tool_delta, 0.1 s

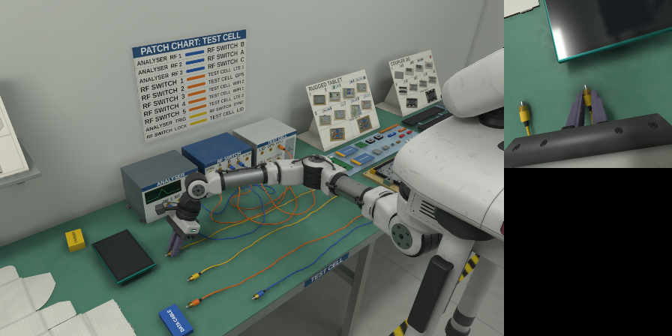R -224 851 893, -34 90 -26, -60 0 80, 13. Base. Camera 1666, 1 52 85, 100 -2 0

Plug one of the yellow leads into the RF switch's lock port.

R499500502500500500487 B500500500
